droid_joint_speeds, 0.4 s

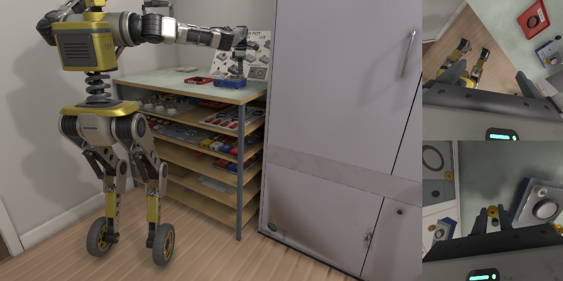R joints 69 59 -57 55 -107 95 -96, 494 -525 908, 0 1 -100, -100 3 0, 24. L joints 125 -13 -83 68 -57 100 -83, 321 -141 1166, 0 0 -100, 20 -98 0, 110. Torso joints 394. Base. Camera -974 -631 1156, 90 17 -41, 18 -98 -3

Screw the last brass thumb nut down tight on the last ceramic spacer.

[0.01, 0.45, 0.01, 0.52, 0.22, 0.16, -1.67, 1.00, 0.00, 0.00, 0.00, 0.00, 0.00, 0.00, 0.00, 0.00, 0.000, 0.000, 0.000, 0.000]
